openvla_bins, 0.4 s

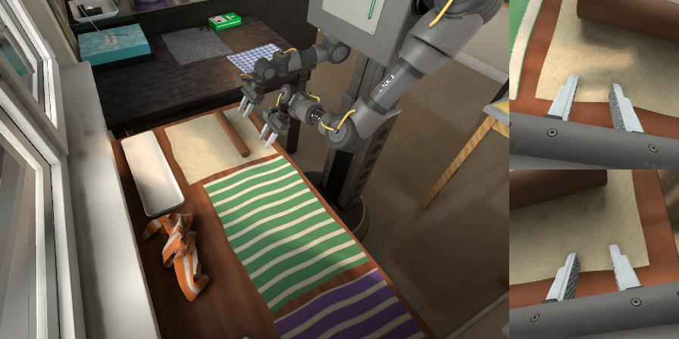R -50 -256 1263, -44 73 52, -44 -68 59, 39. L 41 -115 1140, -44 73 51, -44 -68 59, 41. Camera 1606, -1 -65 -76

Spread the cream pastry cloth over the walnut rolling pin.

129 130 127 127 127 129 66 127 127 129 128 129 127 71
